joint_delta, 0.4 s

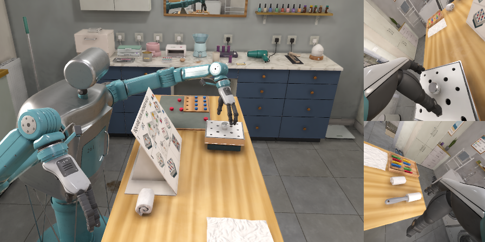R joints 143 84 -80 95 -106 105 -148, 466 -553 1072, 0 0 -100, 87 -50 0, 96, tips 15 -12 123, 21 106 124, 4 106 125. L joints 119 40 -83 56 109 -75 -32, 694 274 965, 0 -1 -100, -66 75 -1, 96, tips 15 12 123, 24 -106 124, 7 -106 125. Torso joints 135. Base. Camera 836 -1047 1588, -23 87 -44, 97 26 1

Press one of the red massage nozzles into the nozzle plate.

L515598486617471521594474t500483501i500518501m500519500 B500500500
